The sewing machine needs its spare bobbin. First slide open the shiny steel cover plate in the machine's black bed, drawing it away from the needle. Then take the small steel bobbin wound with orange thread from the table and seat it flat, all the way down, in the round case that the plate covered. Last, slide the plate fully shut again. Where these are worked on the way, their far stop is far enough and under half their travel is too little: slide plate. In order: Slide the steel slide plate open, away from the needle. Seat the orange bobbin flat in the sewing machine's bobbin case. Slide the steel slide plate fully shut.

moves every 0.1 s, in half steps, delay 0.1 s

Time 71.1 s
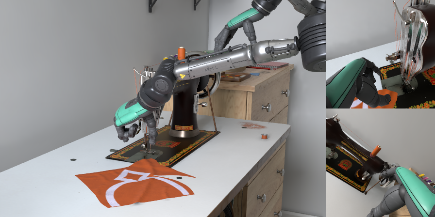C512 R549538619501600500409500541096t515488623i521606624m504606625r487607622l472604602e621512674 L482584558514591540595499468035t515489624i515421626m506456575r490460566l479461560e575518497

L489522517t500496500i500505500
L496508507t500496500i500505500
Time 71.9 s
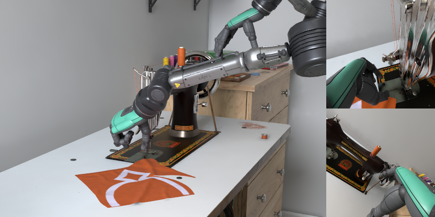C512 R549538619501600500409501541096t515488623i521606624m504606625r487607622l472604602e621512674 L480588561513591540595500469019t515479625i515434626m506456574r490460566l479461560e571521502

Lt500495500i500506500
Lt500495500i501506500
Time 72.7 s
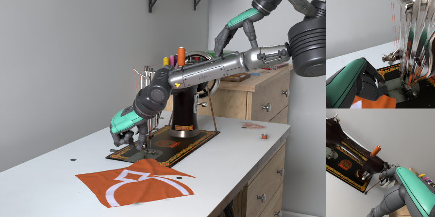C512 R549538619501600500409501541096t515488623i521606624m504606625r487607622l472604602e621512674 L480588561513590540595500469000t515468625i517449626m506456575r490460566l479461560e571521502

L500514506t500494500
L501524508500498500500t500494500
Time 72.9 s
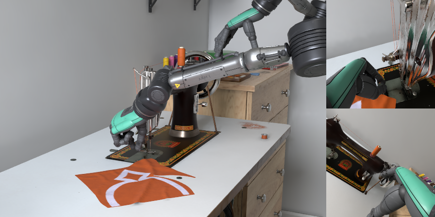C512 R549538619501600500409501541096t515488623i521606624m504606625r487607622l472604602e621512674 L480589561513590540595500469000t515464625i517451625m506456575r490460566l479461560e571521502

L502528507t500493499i499499500
L502526504t501495498i500503499m500500499r500500499l500500499
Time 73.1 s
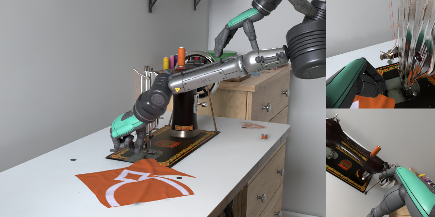C512 R549538619501600500409501541096t515488623i521606624m504606625r487607622l472604602e621512674 L480591562513590540595500469000t515462625i517450625m506456575r490460566l479461560e571522503

L502522501t501497499i500502500m500500498r500500498
L500518494t500496498i500503499m500500499
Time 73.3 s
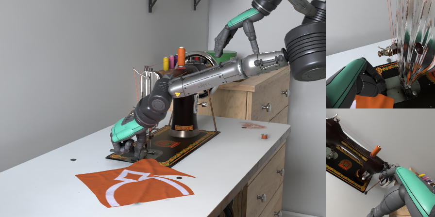C512 R549538619501600500409501541096t515488623i521606624m504606625r487607622l472604602e621512674 L480594562513590541595500470000t515461625i517450625m506456574r490460566l479461559e570523503

L496518486t502478492i504520491m500500498r500500498l500499498
L492518475t503467483i507532481m500500497r500500497l501500497
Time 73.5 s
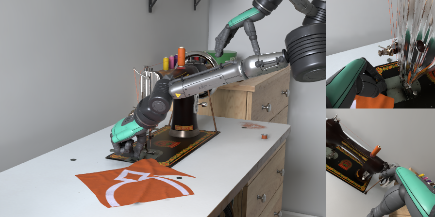C512 R550538619500600500409500541096t515488623i521606624m504606625r487607622l472604602e621512674 L480594562513590541595500470000t517460624i517449625m506456573r490460565l479461559e570524503

L487516466t503466481i508534479m500500497l501500497
L486516461t502467481m500500497r500500497l501500498
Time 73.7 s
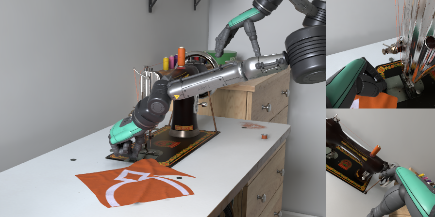C512 R550538619500600500409500541096t515488623i521606624m504606625r487607622l472604602e621512675 L479594559513590541595500470000t518458624i517450625m506456571r490460563l479461557e570525503

L486516461m500500497r500500497l500500498
L487516463i507534479m500500497l500500498
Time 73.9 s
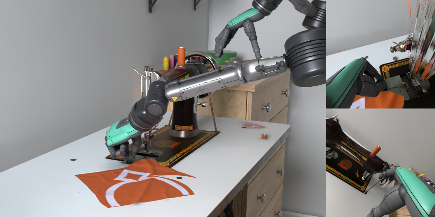C512 R550538619501600500409500541096t515488623i521606624m504606625r487607622l472604602e621513675 L477594556512590541595501470000t518458624i517450625m506456569r490460561l479461556e570526503

L489516467t502467482m500500497r500500497l500500498
L492516472m500500497l500499498
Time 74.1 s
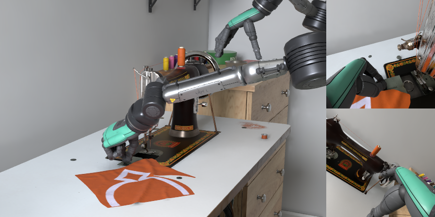C512 R550538619500600500409500541096t515488623i521606624m504606625r487607622l472604602e621513675 L476594552512590541595501470000t518458624i517450625m506456567r491460560l479461554e570528503

L494516476i507534479m500500497r500499498l500499498
L496516480m500500497
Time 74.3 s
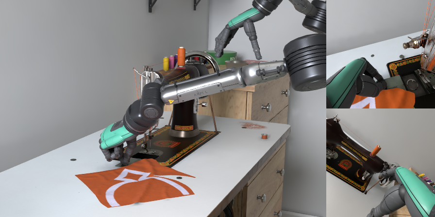C512 R550538619500600500409500541096t515488623i521606624m504606625r487607622l472604602e621513674 L475594550512590542595501470000t518458624i517450625m506456565r491460558l479460553e570529503

Lm500499498r499499499l500499499
Lr499499499l500499499
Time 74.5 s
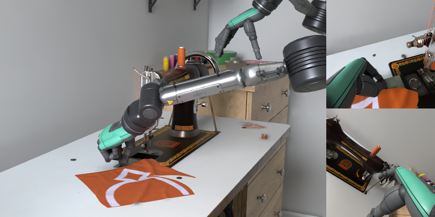C512 R550538619500600500409500541096t515488623i521606624m504606625r487607622l472604602e621513674 L474594549512590541595501470000t518458624i517450625m506456564r491459558l479460552e570529503

hold
Lr500499499l500499499
L503510497r500499499
L503494497
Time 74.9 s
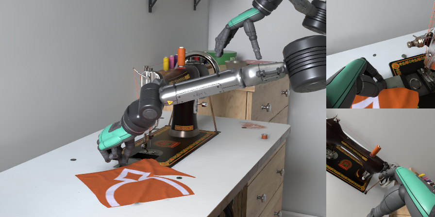C512 R550538619500600500409500541096t515488623i521606624m504606625r487607622l472604602e621512674 L474594549512590541595501470000t518458624i517450625m506455563r490458557l478459551e570529503

L512476495t502470484i507532481r500499500
L534456494t500486493i503515492m500501504r500501502l500501501
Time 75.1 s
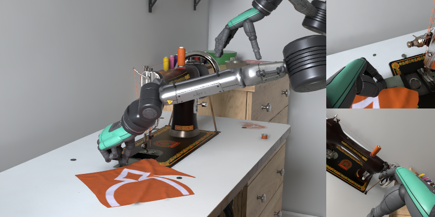C512 R549538619501600500409501541096t515488623i521606624m504606625r487607622l472604602e621513674 L474594548513590541595500470000t517458624i517450625m506455563r490458556l478458551e570529503

L564450496t498509500i499490500m500500507r500502506l501502505
L589462507t498520501i498480501m500501510r500502509l501502508
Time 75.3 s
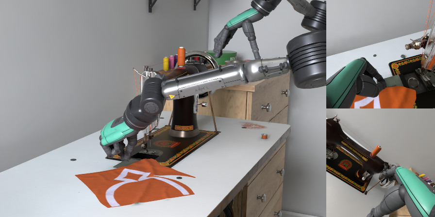C512 R549538619501600500409501541096t515488623i521606624m504606625r487607622l472604602e621513674 L477590548513590541595500470000t517458624i517450625m506456564r490458557l478458551e573525498

L601478523i498480501m500502505
L605492537m500501504
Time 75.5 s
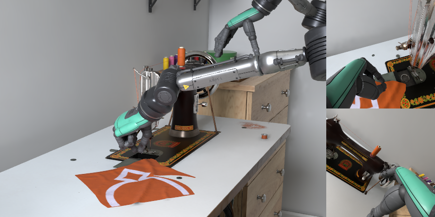C512 R549538619501600500409501541096t515488623i521606624m504606625r487607622l472604602e621512674 L486586548512591540595500470001t516465624i516442625m506456570r490460562l479460556e579521490

L605498550t500504500m500500502e552486455
L601500557r500500501l500500501
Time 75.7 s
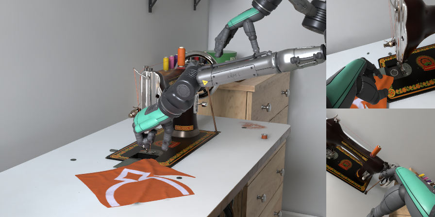C512 R549538619501600500409501541096t515488623i521606624m504606625r487607622l472604602e621512675 L497584551512591541595501470018t515477625i515430626m506457573r490460565l479461559e585519483

L596500566
L590500574
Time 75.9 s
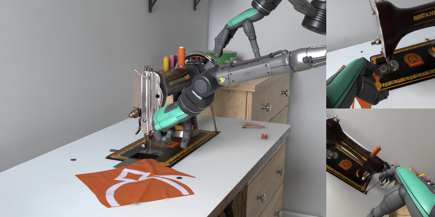C512 R549538619501600500409501541096t515488623i521606624m504606625r487607622l472604602e621512674 L508584557512591540595500470020t515478624i515429626m506457574r490460566l479461559e590518480

L584500577500500500500
L582500580
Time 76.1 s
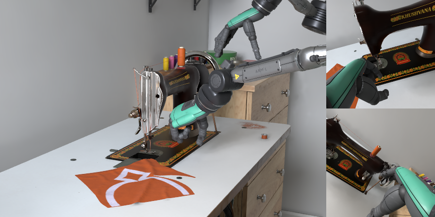C512 R549538619501600500409501541096t515488623i521606624m504606625r487607622l472604602e621512674 L517584564513591540595500470020t515478624i515429626m506457574r490460566l479461560e591516479

L580500582
L580500582
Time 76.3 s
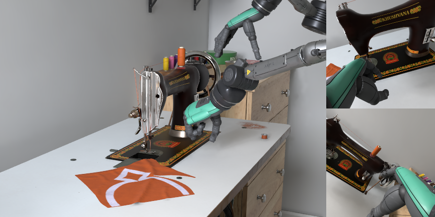C512 R549538619501600500409501541096t515488623i521606624m504606625r487607622l472604602e621512674 L526585572512591540595500470020t515478624i515429626m506457574r490460566l479461560e591513480

L579500580
L579500580
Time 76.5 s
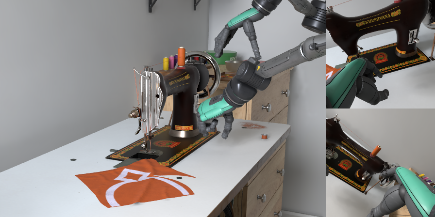C512 R549538619501600500409501541096t515488623i521606624m504606625r487607622l472604602e621512674 L535585581513591540595500470020t515478624i515429626m506457574r490460566l479461560e589510483

L580500582503500500500
L580500582
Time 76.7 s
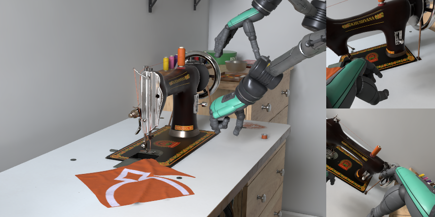C512 R549538619501600500409501541096t515488623i521606624m504606625r487607622l472604602e621512674 L543585589513591540595500470020t515478624i515429626m506457574r490460566l479461560e586509487

L580500582
L580500582
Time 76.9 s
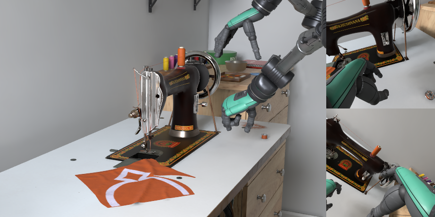C512 R549538619501600500409501541096t515488623i521606624m504606625r487607622l472604602e621512674 L552585597513591540595500470020t515478624i515429626m506457574r490460566l479461560e581507493

L574502576
L563506564
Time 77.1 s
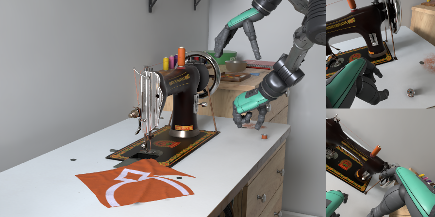C512 R549538619501600500409501541096t515488623i521606624m504606625r487607622l472604602e621512674 L561585606513591540595500470020t515478624i515429626m506457574r490460566l479461560e577505501

L551512548e469516555
L537518534e473532540
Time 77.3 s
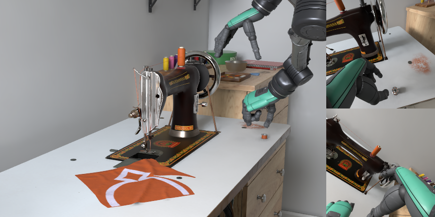C512 R549538619501600500409501541096t515488623i521606624m504606625r487607622l472604602e621512674 L568586613513591540595500470020t515478624i515429626m506457574r490460566l479461560e573504510

L522520521
L509510511
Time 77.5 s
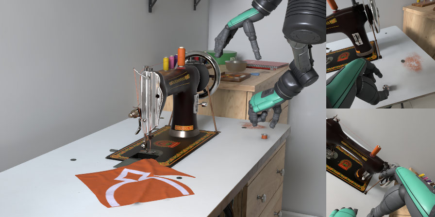C512 R549538619501600500409501541096t515488623i521606624m504606625r487607622l472604602e621513674 L571587616513591540595500470020t515478624i515429626m506457574r490460566l479461560e570507515

L503502503
hold
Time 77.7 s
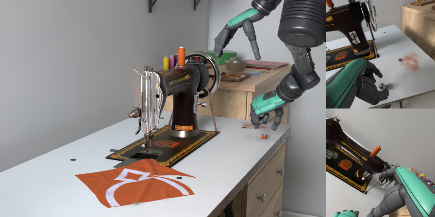C512 R549538619501600500409501541096t515488623i521606624m504606625r487607622l472604602e621513674 L573589618513591540595500470020t515478624i515429626m506457574r490460566l479461560e569508517

hold
hold
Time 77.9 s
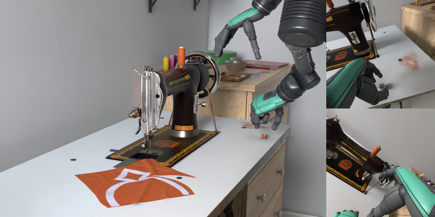C512 R549538619501600500409500541096t515488623i521606624m504606625r487607622l472604602e621513674 L573589618513591540595500470020t515478624i515429626m506457574r490460566l479461560e569508517

L498510496
L498520490
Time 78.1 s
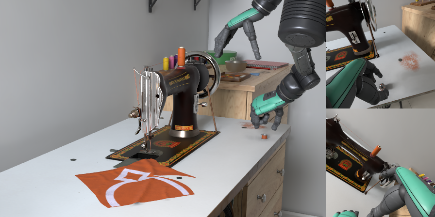C512 R549538619501600500409501541096t515488623i521606624m504606625r487607622l472604602e621513674 L573589618513591540595500470020t515478624i515429626m506457574r490460566l479461560e569508517

L498524490
L498522496
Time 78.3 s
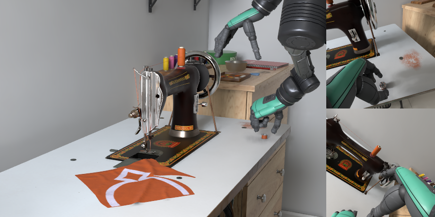C512 R549538619501600500409501541096t515488623i521606624m504606625r487607622l472604602e621513674 L573592616513591540595499470020t515478624i515429626m506457574r490460566l479461560e569509517

L500520500
L502518501
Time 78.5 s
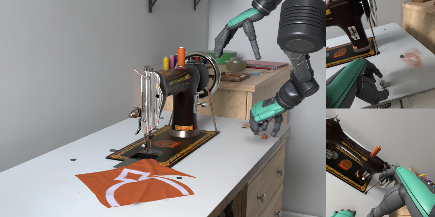C512 R549538619501600500409501541096t515488623i521606624m504606625r487607622l472604602e621513674 L573594616513591540595499470020t515478624i515429626m506457574r490460566l479461560e568511517

L500512500
hold
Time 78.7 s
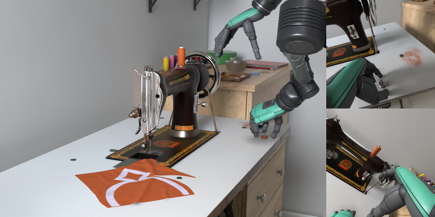C512 R549538619501600500409500541096t515488623i521606624m504606625r487607622l472604602e621513674 L573595616513591540595500469019t516477624i515429626m506457574r490460566l479461560e568512517

Lt498501500
hold
L500508500t498498500i500504499
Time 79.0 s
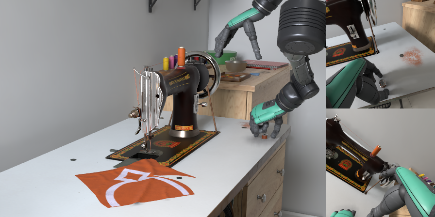C512 R550538619501600500409500541096t515488623i521606624m504606625r487607622l472604602e621513674 L573595616513590540595500469019t517477624i515429626m506457574r490460566l479461560e568512517

L500502500t498496501i500506500
L499498502t498496500
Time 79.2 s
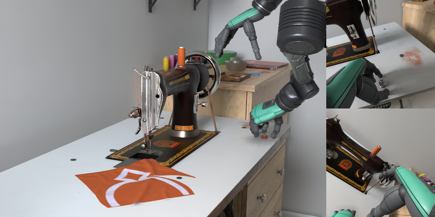C512 R549538619501600500409500541096t515488623i521606624m504606625r487607622l472604602e621513674 L573595616513591540595499469018t517477624i515430625m506457574r490460566l479461560e568512517

Lt498496500i500504500
L499498502t499494500i500506500
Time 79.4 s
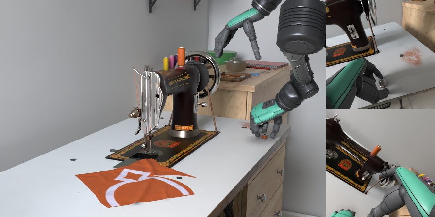C512 R549538619501600500409501541096t515488623i521606624m504606625r487607622l472604602e621513675 L573595616514591540595499469015t516475625i515433626m506457574r490460566l479461560e568512517

Li500506500
Lt499495500i500506500
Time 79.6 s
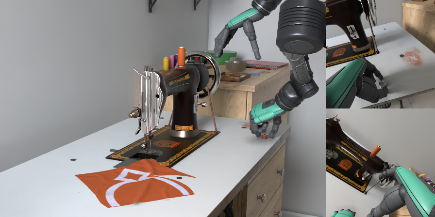C512 R549538619501600500409501541096t515488623i521606624m504606625r487607622l472604602e621513675 L572595617513591540595499470010t515472625i515437626m506457574r490460566l479461560e568512517

Lt500499500i501503500
Lt500493498i501507498m500500499r500500499l500500499
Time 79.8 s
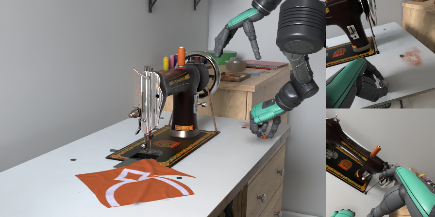C512 R549538619501600500409501541096t515488623i521606624m504606625r487607622l472604602e621513674 L572595617513591540595500470008t515471625i515438626m506457574r490460566l479461560e568512517

Lt501486496i502513495m500500497r500500497l500500497
Lt502481494i503517493l501500497
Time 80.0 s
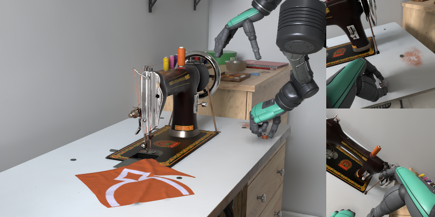C512 R549538619501600500409501541096t515488623i521606624m504606625r487607622l472604602e621513674 L572595617513591540595500470007t515470625i516439626m506457574r490460566l479461559e568512517

Lm500500497r500500497
Lt502484495i502514495m500500497r500500497l501499498
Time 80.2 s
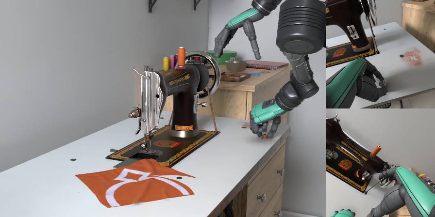C512 R549538619501600500409501541096t515488623i521606624m504606625r487607622l472604602e621513674 L572595617513591540595500470006t515469624i516441625m506457572r490460564l479461557e568512517

L501496498t502490497i501509497m500500497l500500498
L501490498t502492498i500507498m500500497r500500497l500500498
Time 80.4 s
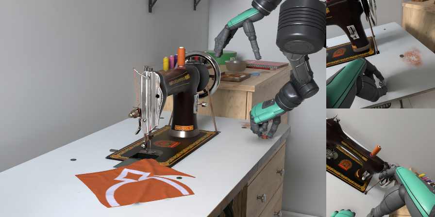C512 R549538619501600500409501541096t515488623i521606624m504606625r487607622l472604602e621513674 L572595617513591540595500470005t515469624i516440625m506457570r490460562l479460556e568512517

L500482500m500500497r500500497l500500498
L500478500i501508498m500500497l500499498
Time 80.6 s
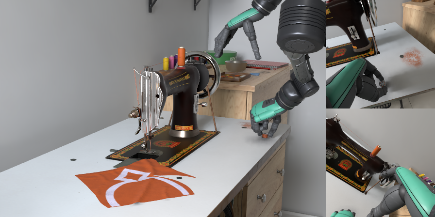C512 R549538619501600500409501541096t515488623i521606624m504606625r487607622l472604602e621513674 L572594616513591540595500470006t515469624i516440625m506456568r490460560l479460555e568511517

L500484500m500500497r500499498l500499498
hold
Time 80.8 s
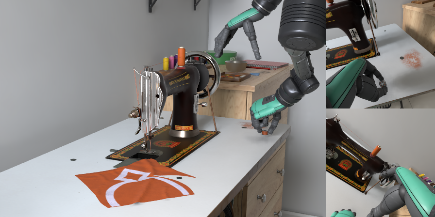C512 R549538619501600500409501541096t515488623i521606624m504606625r487607622l472604602e621513674 L572591616513591540595500470006t515469624i515440626m506456566r490460559l479460553e569510516

hold
Lm500499499r500499499l500499499
L500498497
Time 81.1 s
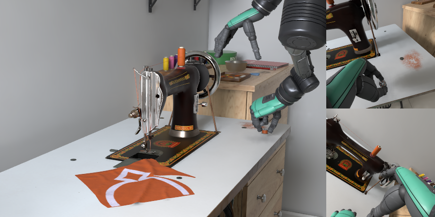C512 R549538619501600500409501541096t515488623i521606624m504606625r487607622l472604602e621513674 L572591616513591540595500470006t515469624i516440626m507456565r490459558l478459552e569509516

L491492489
L478486476r499499499
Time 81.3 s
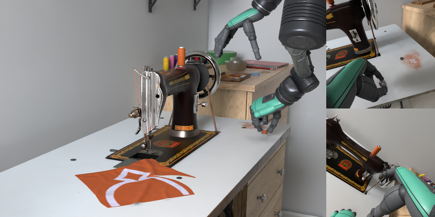C512 R549538619501600500409501541096t515488623i521606624m504606625r487607622l472604602e621513674 L572591616513591540595500470007t515469624i516440626m507455564r490458557l478458552e569509516

L458486456
L441490439
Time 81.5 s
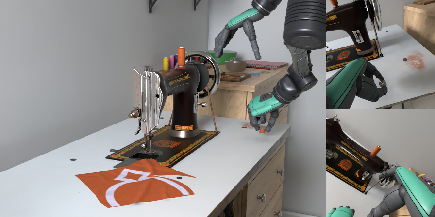C512 R549538619501600500409501541096t515488623i521606624m504606625r487607622l472604602e621513674 L569589613513591540595500469007t515469624i516440626m507455564r490458557l478458552e570509512

L428496428
L424498422t502490498i501509497m500500499
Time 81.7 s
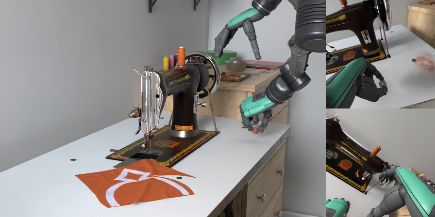C512 R549538619501600500409501541096t515488623i521606624m504606625r487607622l472604602e621513675 L562588606513591540595500470007t515469624i516440626m507455564r490458557l478458551e574509504

L423500421t502489497i502511496
L423500421t502487497i502513496r500499499
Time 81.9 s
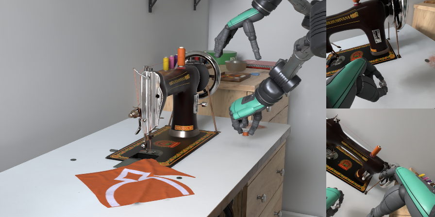C512 R549538619501600500409501541096t515488623i521606624m504606625r487607622l472604602e621513675 L554588598513590541595500469007t515469625i515440626m507455564r490458557l478458551e578511494

L422500423t502485495i502514495
L422500423497500500500t502483495i502515495
